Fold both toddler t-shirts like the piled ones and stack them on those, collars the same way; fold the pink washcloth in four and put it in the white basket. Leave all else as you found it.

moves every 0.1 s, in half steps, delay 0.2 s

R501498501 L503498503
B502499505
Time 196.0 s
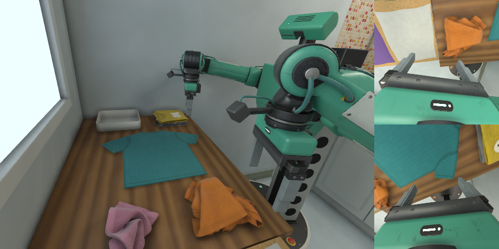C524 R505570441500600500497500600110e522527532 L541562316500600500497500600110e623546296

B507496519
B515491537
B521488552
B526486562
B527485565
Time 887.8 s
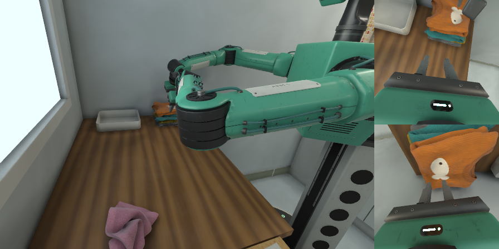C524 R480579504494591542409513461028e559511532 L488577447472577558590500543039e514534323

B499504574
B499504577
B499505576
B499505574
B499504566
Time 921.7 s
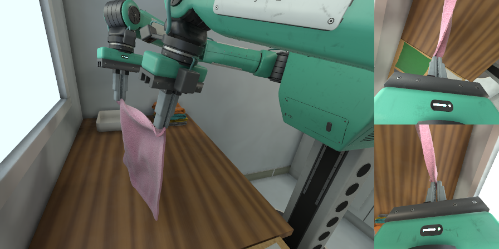C524 R454541370496598478423483439005e507504459 L488540328478597500575517564002e568499266

hold
hold
hold
hold
hold
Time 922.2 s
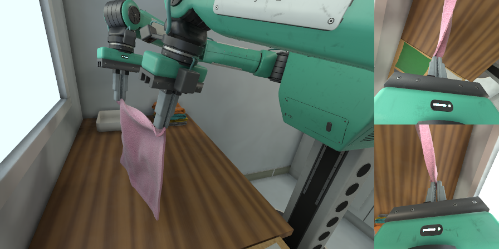C524 R454541370496598478423483439005e507504459 L488540328478597500575517564002e568499266

hold
hold
hold
hold
hold
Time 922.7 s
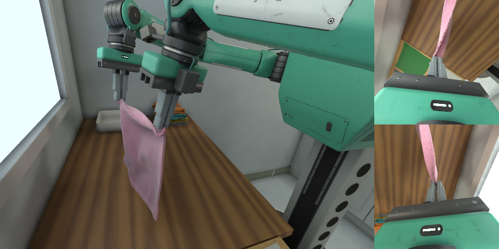C524 R454541370496598478423483439005e507504459 L488540328478597500575517564002e568499266

hold
hold
hold
hold
hold
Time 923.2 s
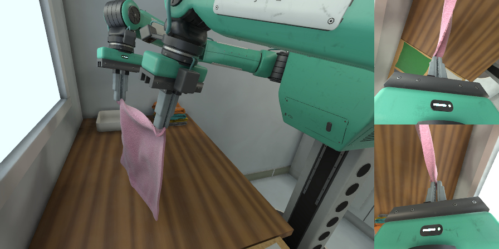C524 R454541370496598478423483439005e507504459 L488540328478597500575517564002e568499266

hold
hold
hold
R503506500499502501500 L503508500
R503516500 L503518500499500501500
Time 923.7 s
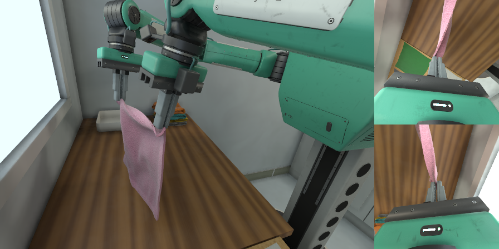C524 R454541370496598478423483439005e507504459 L488540328478597500575517564002e568499266

R503526503499500501500 L503526500
R503528503499500501500e500510506 L504530501497500503500
R504532504499502504500 L507534501
R507532504 L507536501
R508540506497500503500 L508538500497498503500
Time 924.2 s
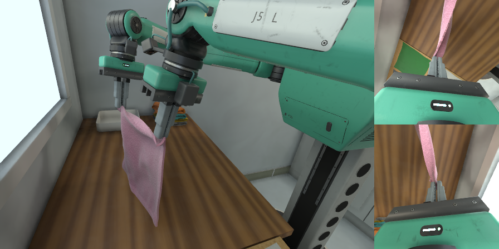C524 R454548370493597477422480440005e507507461 L489549328476597498574519564002e569502265

R507542507496500504500 L511542503496498504500e500514497
R515546513496502504500 L518546510494500506500
R524546519496502507500 L523548517494500506500
R531548526496502507500 L531550523494498506500
R535552530494500508500 L537552529496498507500
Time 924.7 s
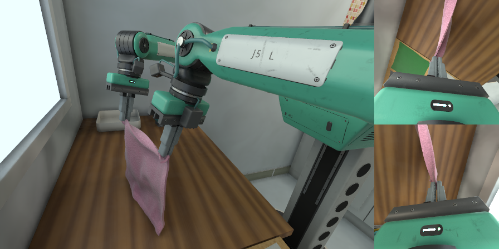C524 R457559373490596474423476441005e507513469 L492559330473596495573524564002e569506263

R538552533493500507500 L539550531494498508500
R542550534494502506500 L542550531493498507500
R545548537496502504500e517522554 L546550536494498506500e487516513
R545546537496500504500e518516552 L546546536496500504500
R549546539496500504500e521522552 L548544537497500503500
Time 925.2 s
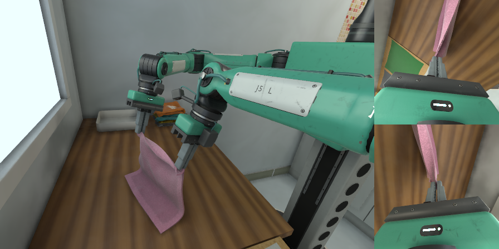C524 R468574382483594469424468444005e511521484 L503575339466594490570532564002e568512264

R551542540496500504500e522522551 L549544539497498503500
R551538540499500504500 L552542541496498504500
R551538540499500504500 L552538539496500504500
R549532539497500503500 L549532536497500503500
R548528537 L546528536
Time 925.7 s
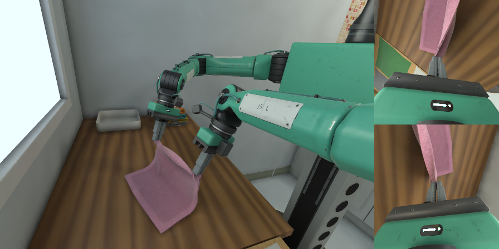C524 R481585392480592467425463445005e517526498 L516586350463592487569536563002e564518269

R545524534499500501500 L545526534499500501500
R544522533 L544524533
R541520533 L541518530
R538516530 L539516529
R535514527 L534514526
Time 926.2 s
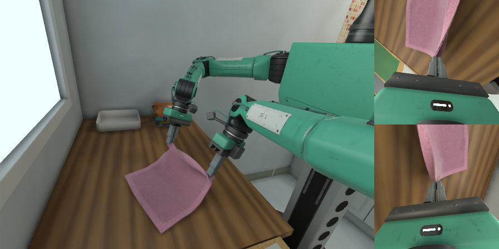C524 R490591401479592466425462446005e524529509 L526592358463592487569537563002e559524275

R532510524 L532512524e486510525
R530510521 L530510521
R525506517 L525506517
R515502510 L517504509
hold
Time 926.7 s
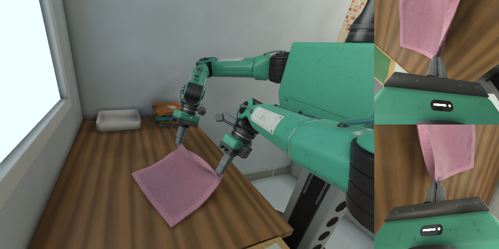C524 R498595407479592466425462445005e529530515 L533595364463592487569537563002e556527280

hold
R501498499
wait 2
R501498499
R501498496
hold
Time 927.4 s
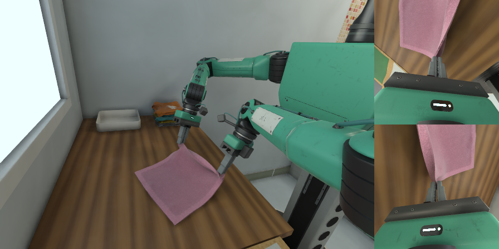C524 R499595407479592466425462445005e529530516 L534595365463592487569537563002e556527281

hold
hold
R494492494503500497500 L496492493500500497500
R489484489506500494500 L490484487503500494500
R483480483507500493500 L482482481506500492500
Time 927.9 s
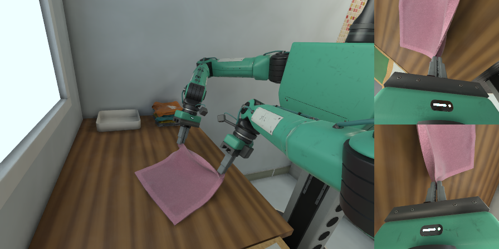C524 R498595407480592466425463445005e529530515 L534595364463592487569536562002e556527280

R482480479509498492500 L480482477507500490500
R478480477509498492500e469484457 L480482477507500490500
R478482477511498492500 L479484476507502490500
R475486477513498490500 L475488474509502489500
R472490474511498489500 L472492472509502489500
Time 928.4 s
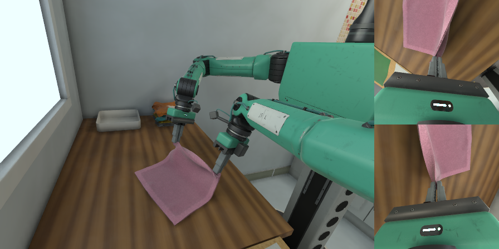C524 R492590401488596475423475441005e522526506 L527590358473596493573525564002e561524273

R470496473511498489500 L471498470509502486500
R469502472511498489500 L471502470509502486500
R468508470511500489500 L469506469511502486500e519504479
R468510470513500487500 L468510467511502486500e517502480
R468514470513498487500 L466512466511502486500
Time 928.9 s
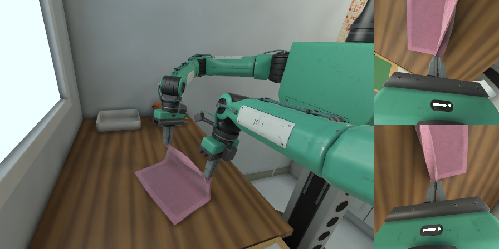C524 R484590394499599483422488439005e514526491 L519591352483599501576512564002e566524267

R469516472513498487500 L469516469510502485500
R470520473513498490500 L471520470509502486500
R469524474511498492500 L472524472507500490500
R473528476509498492500 L475528474507500490500
R476530479507500493500 L476530476507502490500
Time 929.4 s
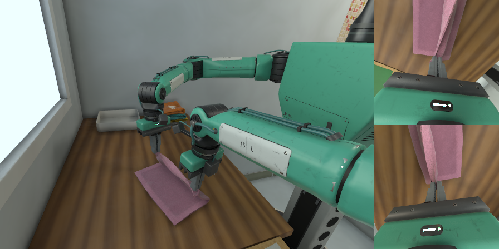C524 R475596386511599495423506437005e509528473 L510597343497599511577496564002e569527264

R479530481509500494500e495512443 L479530479506502492500
R482528484507498496500e496510448 L482528481504500493500
R485524487506498497500e499512456 L486524486503500494500
R487522490e499514462 L489520489
R490518493 L492520491499500499500
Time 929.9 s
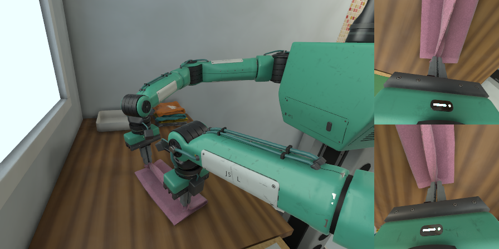C524 R470603382516599501424513436005e507531460 L505604338504599515577488562002e569532265

R492516494501500501500 L493516493499500499500
R494514494 L494514494
R497512497503500500500 L497510494500500497500
L500506497
R500500500
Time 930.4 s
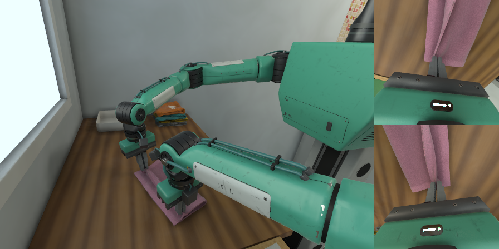C524 R467608380516599502424514437005e508533455 L502608336505599515577487562002e568535267

hold
R501498501
R501500501500500500504 L501498499500500500510
R501498501499500501500 L501498499499500501507
R501496499497500503509 L500496500500500503504
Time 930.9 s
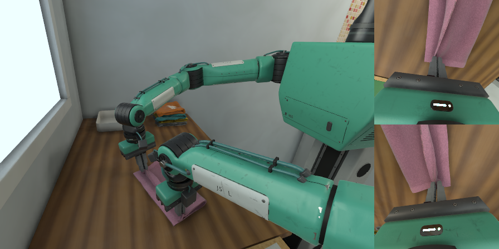C524 R467608380516599503424514437008e508533455 L502609336505599515577486562011e568535267

R500494497 L499494499
R497496497497500503500 L497496497499502501500
R494496494494500506500 L496498496494500506500
R493498493491500508503 L493498496493500510503
R492498491489502511500 L493496493490498513500
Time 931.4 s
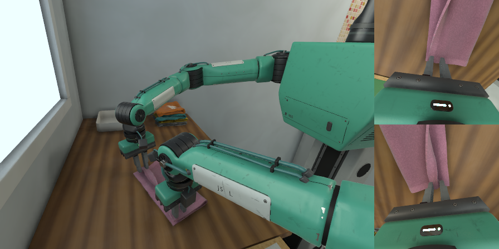C524 R466608378513599499424509436020e508533456 L501608335502599513577490563019e568534266

R489498491489502514500 L490498490489498514500
R487498490490502513500 L487498490489498514500
R486498486491500511500 L486498489491498511500
R482498484491500511500 L483498486493500510500e494488503
R480498483493502510500 L483500483493500507500e493490504
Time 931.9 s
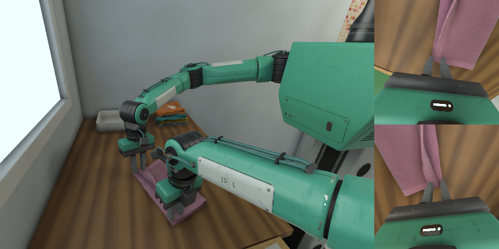C524 R463608376503600491423497437020e508534459 L498608332492600505577503564019e568533266

R480498483493502507500e500500486 L482498484493500507500
R482496484494500506500 L483496486494498508500
R485490487496500504500 L486490489
R493484490 L494486491
R494474494500500500500 L496474496501500499500
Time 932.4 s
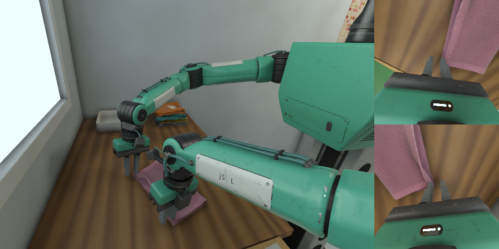C524 R457607372497599486423489438020e508534457 L493608328485599500576512564019e567530266

R497466497501500499505 L499464499501500499506
R504460504504500496500 L503458503501502496500
R513458510506500494505 L511458509504502493505
R521456519507500493500 L521458516507502493500
R528458523506498494500 L527458519507500493500
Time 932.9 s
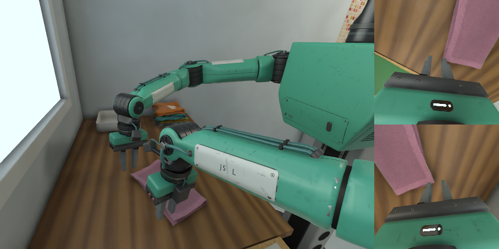C524 R457599372499599488422492437030e507530456 L493599328488599502577508564030e567527265

R521470516504498496500 L518472513
R510488507 L508488506
hold
hold
L501498501
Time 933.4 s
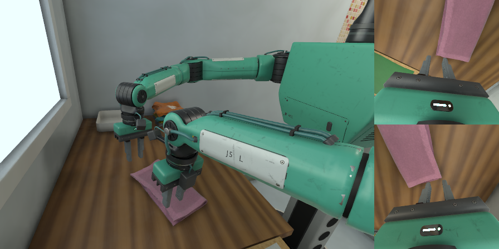C524 R461593374503600491423497437030e507527459 L496594331491600505577504564030e568525264

hold
hold
R503498503 L501498501
hold
R501498501
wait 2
R507496504497506500500 L501496501500506500500
